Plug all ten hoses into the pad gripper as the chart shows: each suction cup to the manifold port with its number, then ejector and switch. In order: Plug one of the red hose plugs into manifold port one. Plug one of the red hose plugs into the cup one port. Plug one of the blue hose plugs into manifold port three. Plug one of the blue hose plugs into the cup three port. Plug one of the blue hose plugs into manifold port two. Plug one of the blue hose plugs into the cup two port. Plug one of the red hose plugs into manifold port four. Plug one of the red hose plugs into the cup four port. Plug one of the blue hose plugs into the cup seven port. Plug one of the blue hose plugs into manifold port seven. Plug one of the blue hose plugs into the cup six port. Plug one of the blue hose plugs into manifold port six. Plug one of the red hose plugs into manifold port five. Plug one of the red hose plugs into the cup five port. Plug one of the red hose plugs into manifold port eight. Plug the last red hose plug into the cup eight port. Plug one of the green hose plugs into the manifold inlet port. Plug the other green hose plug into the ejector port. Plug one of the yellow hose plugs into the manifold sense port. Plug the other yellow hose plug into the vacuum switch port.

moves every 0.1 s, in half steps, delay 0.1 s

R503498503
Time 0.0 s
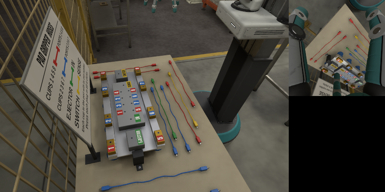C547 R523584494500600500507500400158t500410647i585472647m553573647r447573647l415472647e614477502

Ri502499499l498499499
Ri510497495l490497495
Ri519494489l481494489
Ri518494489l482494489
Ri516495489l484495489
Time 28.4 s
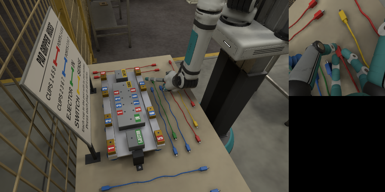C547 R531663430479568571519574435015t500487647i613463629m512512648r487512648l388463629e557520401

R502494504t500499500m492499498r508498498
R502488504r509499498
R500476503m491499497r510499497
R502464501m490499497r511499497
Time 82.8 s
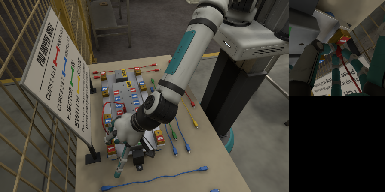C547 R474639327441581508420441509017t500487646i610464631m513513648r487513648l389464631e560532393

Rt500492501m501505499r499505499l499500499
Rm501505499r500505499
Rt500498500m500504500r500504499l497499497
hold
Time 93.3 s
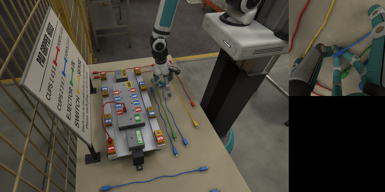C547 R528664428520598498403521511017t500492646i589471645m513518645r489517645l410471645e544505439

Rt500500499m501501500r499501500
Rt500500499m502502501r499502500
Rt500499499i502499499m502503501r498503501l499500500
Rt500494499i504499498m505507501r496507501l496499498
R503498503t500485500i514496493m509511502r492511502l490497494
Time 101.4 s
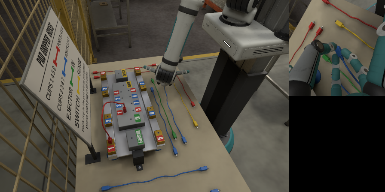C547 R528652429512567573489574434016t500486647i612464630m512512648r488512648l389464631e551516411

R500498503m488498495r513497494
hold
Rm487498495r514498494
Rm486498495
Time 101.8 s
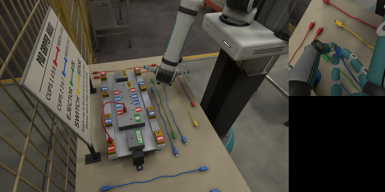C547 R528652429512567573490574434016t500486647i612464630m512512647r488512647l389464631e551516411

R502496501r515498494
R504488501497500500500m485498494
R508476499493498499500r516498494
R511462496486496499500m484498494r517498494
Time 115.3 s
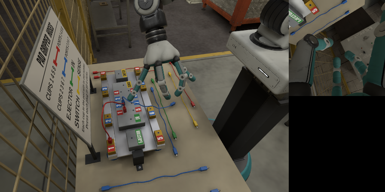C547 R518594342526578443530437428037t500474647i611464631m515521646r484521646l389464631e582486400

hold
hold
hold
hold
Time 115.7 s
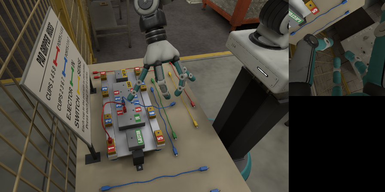C547 R518594342526578443530437428037t500474647i611464631m515521646r484521646l389464631e582486400

hold
R504502508503502500500t500498500m502502500r499502500
R506506512507506498500
R509514520514510496500t500498500
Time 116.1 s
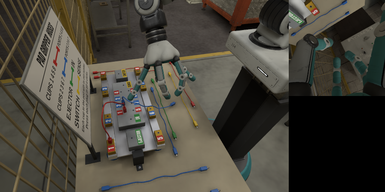C547 R518594342525579444529439426038t500473647i611464631m516522646r484522646l389464631e582485400

R511520527521514496500
R514526534525518495500
R515528538528520494500
R515530538529520496500
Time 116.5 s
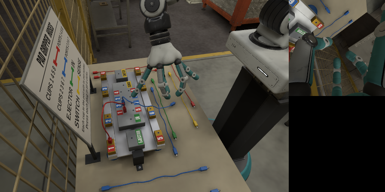C547 R520600348523586454517450415041t500471647i611464631m517523646r483523646l389464631e584484401

R515530538529520496500
R517530539529522493500
R517530539529522493500
R515532538531520494500
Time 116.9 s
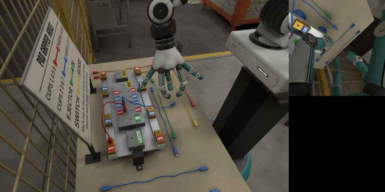C547 R524607357521593470501469405041t500471647i611464631m517523646r483523646l389464631e585484400

R515532538531520494500
R514530540531520494500
R514530540531520494500
R515532538528522494500
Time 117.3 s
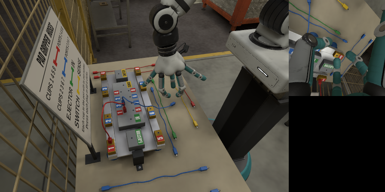C547 R527614365523597488485491402041t500471647i611464631m517523646r483523646l389464631e584485399

R515532538528522494500
R516530541531520494500
R516530541531520494500
R515532538531520494500
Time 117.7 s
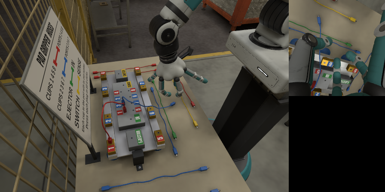C547 R530621374527596505470513406041t500471647i611464631m517523646r483523646l389464631e580487396

R514534537529520493500
R512536536529520493500
R512538536529522496500
R512540533529522496500
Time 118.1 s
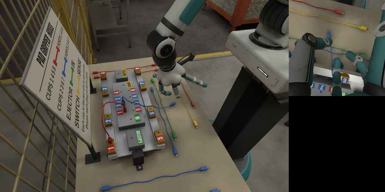C547 R533629381534592520457534416041t500471647i611464631m517523646r483523646l389464631e574492393

R510542529528520494500
R510544526529520493500
R510546526529520493500
R511550527528520494500
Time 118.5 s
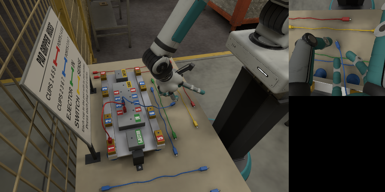C547 R535638387543584533447553434041t500471647i611464631m517523646r483523646l389464631e565501389

R510552529524516496500
R508554525518512497500
R508552519511508499500
R507542513506504499500
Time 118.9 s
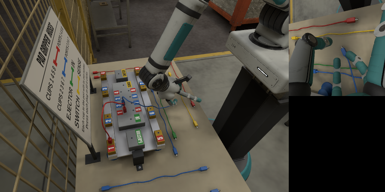C547 R537649393550576541443565449041t500471647i611464631m517523646r483523646l389464631e556513386

R504528508
R502514504
hold
hold
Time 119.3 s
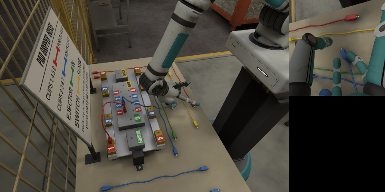C547 R538655394551575542443566451041t500471647i611464631m517523646r483523646l389464631e553518385

hold
R500508503496500502500
R500520503493498502500
R500526503
R499524502
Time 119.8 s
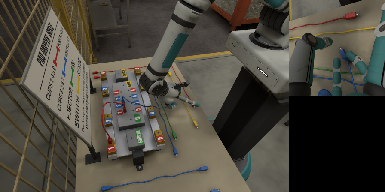C547 R537657394550577540442564449041t500471647i611464631m517523646r483523646l389464631e552519386

R500516500499500502500
R500508500t500502500m499499500r501499500l498499498
R500504500t500506500m497496500r503496500
R497504500
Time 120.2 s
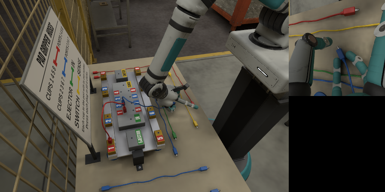C547 R537661394549577540442563448041t500472647i611464631m517523646r483523646l389464631e551522385

R498504499t500506500m497496500r503496500
R500504500t500506500m497496500r503496500
R500502500t500506500m497496500r503496500
Rt500506500m499500500r500501500
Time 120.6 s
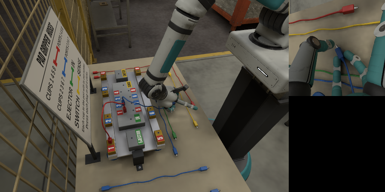C547 R536662393549577540442563448029t500479647i611464631m514519647r486519647l389464631e550523385

Rt500506500m500501500r500501500
Rt500506500
Rt500506500r500501500
Rt500506500
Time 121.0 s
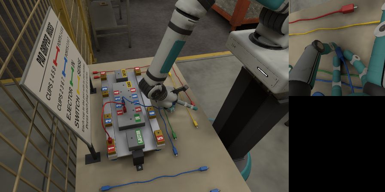C547 R536662393549577540442563448023t500487647i611464630m514518647r486518647l389464631e550523385

Rt500506500
Rt500505499i501500499m499500500r501500500
Rt500503497m497497498r503498498l499500499
Rt500506495i498501502m495494497r505494497l502501502
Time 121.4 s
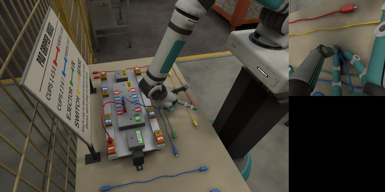C547 R536662393549578540442563448018t500494647i611464631m514518647r486518646l389464631e550523385

Rt500509493i496501504m492491495r507491495l505502504
Rt500489502i503499497m494494500r505494500l497499497
Rt500489503m494496501r506496501l496499496
Rt500487504m494497501r506497501
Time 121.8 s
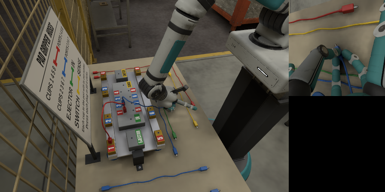C547 R536662393549578540442563448009t500498642i608465633m512513646r487513645l392465633e550523385

R500496503t500494502m493497500r507498500
Rt500497501m492498498r508498499
R502494501r509498498
R503488503m491498496
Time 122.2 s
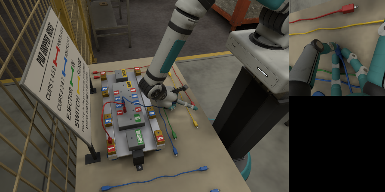C547 R536662393549578540442563448017t500485647i613463629m512512649r488512649l387464629e550523385

R503476503t500501500m490498496r510499496
R502464504m490498496r511499496
R500454503m489498495r511499495
R502452501r512499495
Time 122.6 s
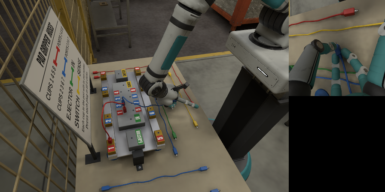C547 R536657393549578540442563448016t500486647i613463629m512511648r488511649l387464629e552519386

R502468501m488499495
R502486501m487499495r513499495
Rr514499495
Rm486499495
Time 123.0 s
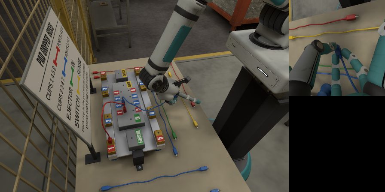C547 R536651393549578540442563448015t500486647i613463629m512511647r488511648l387464629e555514387

Rr515499495
R500496503m485499494r515499494
R495488503496500502500m484498494r516499494
R489476504491500508500
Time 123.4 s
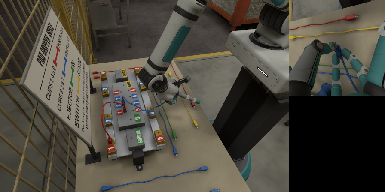C547 R536650393549578540442563448016t500486647i613463629m512512647r488512647l387464629e555514387

R479456504486498514500m483498494r517499494
R471440504481498520500r517499493
R463426504477498525500m482498493r518499493
R458422504474498525500m481498493
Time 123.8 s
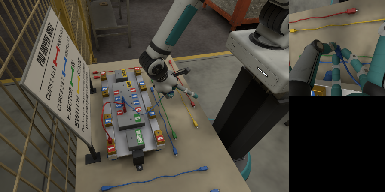C547 R530641393539587531436549441016t500486647i613463629m512512647r489512647l387464629e561505391

R453422503473496527500m480498493r518499493
R448428504473496527500m480498492r519498493
R442440505473498527500m479497492
R434454505473498527500r520498492
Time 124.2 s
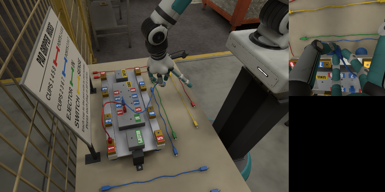C547 R519625393519597513430523432016t500486647i613463629m512513648r488513647l387464629e574491400

R425470504474498528500m479496491r521497492
R419484504474498528500m478496491r522497491
R414492505473496527500m478496490
R414496505473496527500r523497491
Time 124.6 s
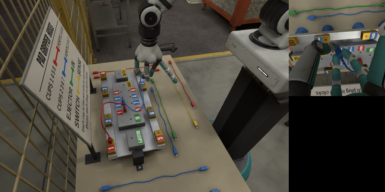C547 R502620393499600495429496429016t500486647i613463629m511513648r488513648l387464629e577488406

R414498505473498530500m477496490r523496490
R417500504474498528500m477496489r524496490
R419500504474498528500m476496489
R422502504474498525500r525496489
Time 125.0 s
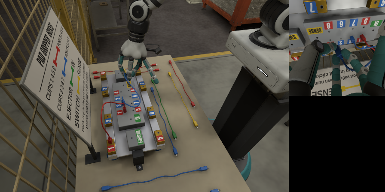C547 R483620393480595476435469431016t500486647i613463629m511512647r488513648l387464629e572491410

R425506504474498525500m475495489
R429510502477498525500m475495488
R436524502481498520500r526496488
R445536501485498516500m474495488r526495488
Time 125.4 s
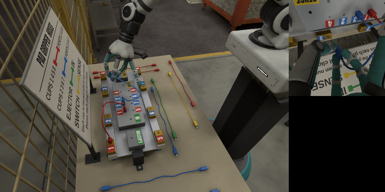C547 R466622394464585461443447437016t500486647i613463629m511512648r488513648l387464629e564498415

R459548500488498511500m474495487r527495487
R473550499494500508500
R488540498m473495486r528495486
R500526500
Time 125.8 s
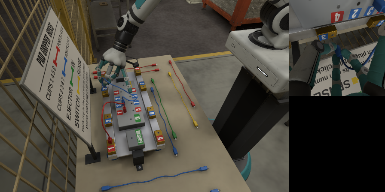C547 R457631394459579455448439440016t500486647i613463629m511512647r489512648l387464629e555508417

R503510500m472495486
R503502500r529495486
Rr529495485
Rm471495485r530495485
hold
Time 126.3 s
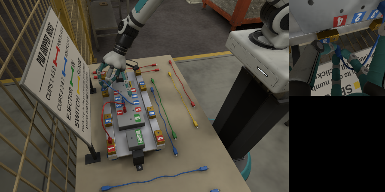C547 R457634394459579455448439440015t500486647i613463629m511512647r489512647l387464629e553510417

Rr531494485
Rm470495484r531494484
R503498500
Rr532494483
Rm469495484
hold
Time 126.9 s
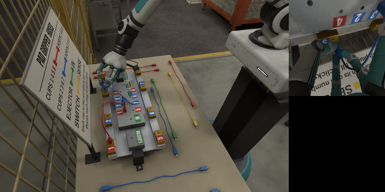C547 R457634393459579455448439440015t500486647i613463629m511512647r489512647l387464629e553510417

Rm468494483r533494482
R502504501497500500500
R501510498495500503500
R501514498495500503500r534494481
R502510501m467494482
R500508503
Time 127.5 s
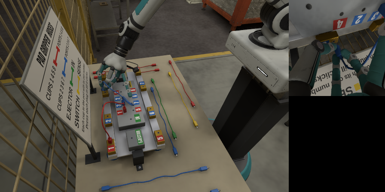C547 R457636393458578453449437442015t500486647i613463629m511512647r489512647l387464629e552512418

R503508503r535494481
R504510501m466494481r535494480
R504512501
Rr536493480
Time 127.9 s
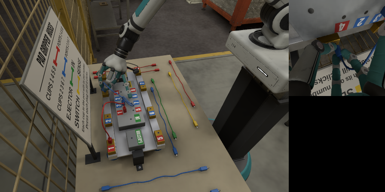C547 R457638393457577453449436442015t500486647i613463629m511512647r489512647l387464629e551513418

Rm465494480r536493479
hold
Rr537493479
Rm464494480
R503508500r537493478
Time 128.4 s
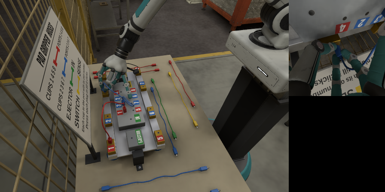C547 R457638393457577452449436442015t500486647i613463629m511512647r489512647l387464629e551513418

R504512501m463494479
R504518501
R504522498m463493479r538493478
R504524498r538492478
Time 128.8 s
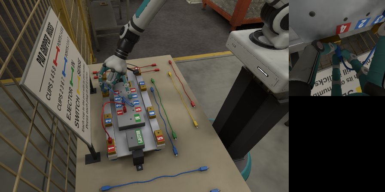C547 R457639393457577452449436443015t500486647i613463629m511512647r489512647l387464629e551514418

R506524499m463493478
Rt500498501
R506518502t500497501i499500501m462492478r538492477
R506512502
R504504501t500496502r538491477
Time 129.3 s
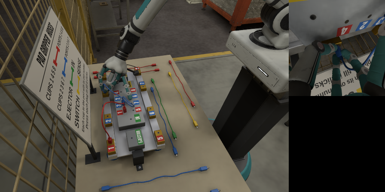C547 R457640393457576452449435443014t500488646i613463629m511512647r489512647l387464629e550515418

R504500501m462491477
hold
Rt500497502
Rm462491477
Rm465493480r535492480
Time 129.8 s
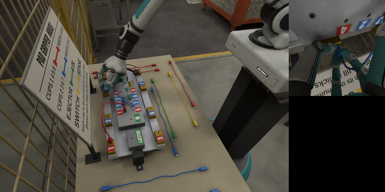C547 R457639393457577453449436442014t500487646i613463629m511512647r489511647l387464629e551514418

R504502501t500501500m487497495r513497495l501500501
R503500503i499500501m494499498r506499498l502500502
Rm496499499r504499499l503500502
Rl503501502
Rt500499500m496499499r504499499l501500501
Rt500495500m498502499r502502499l498500499
Rt500491500i501500499m500505499r500505499l497499498
Rt500491501m501506499r499506499
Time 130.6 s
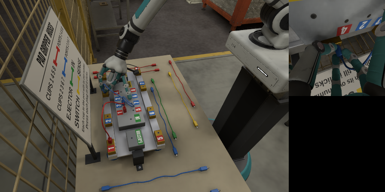C547 R457639393458577453449436442017t500486646i612463630m513513648r488513648l389464631e551514418

Rt500490502m500506499r499506499
Rt500490502i502499498m500505499r500505499
Rt500489503
Rt500489504r500501500
